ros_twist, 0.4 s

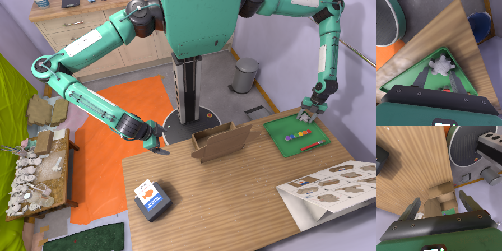R 476 -269 184, 0 49 -87, -99 14 8, 100. L 499 522 21, 20 -19 -96, 72 70 1, 54. Base. Camera 874 -264 896, -52 14 -84, 30 95 -3

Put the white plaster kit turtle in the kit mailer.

right_twist: {linear: {x: 0.000, y: 0.000, z: 0.000}, angular: {x: 0.00, y: 0.00, z: 0.00}}
right_gripper: {position: 0.100}
left_twist: {linear: {x: 0.001, y: 0.001, z: 0.000}, angular: {x: 0.02, y: 0.00, z: 0.00}}
left_gripper: {position: 0.048}
cmd_vel: {linear: {x: 0.000, y: 0.000}, angular: {z: 0.000}}
